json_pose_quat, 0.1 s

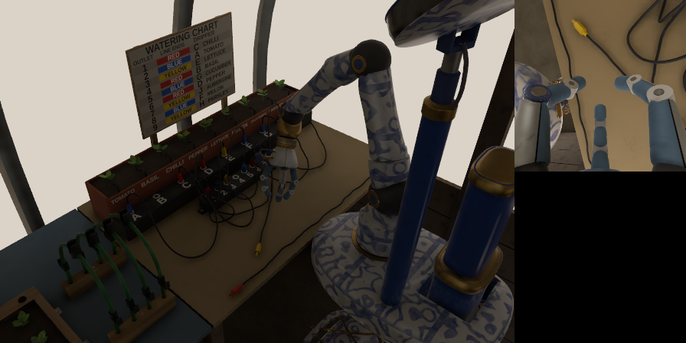R 381 67 101, -18 43 -88, 65 -62 -44, 44, tips 0 -30 147, 26 15 147, -26 15 147. Base. Camera -322 887 1037, 55 -57 -62, -73 -68 -1
{"arm": {"position": [0.381, 0.067, 0.101], "rotation": [0.242, -0.900, -0.363, 0.004], "gripper": 0.044, "thumb": [0.000, -0.030, 0.147], "index": [0.026, 0.015, 0.147], "middle": [-0.026, 0.015, 0.147]}, "base": [0.000, 0.000, 0.000]}

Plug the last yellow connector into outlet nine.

{"arm": {"position": [0.362, 0.121, 0.090], "rotation": [0.282, -0.904, -0.318, 0.037], "gripper": 0.045}}
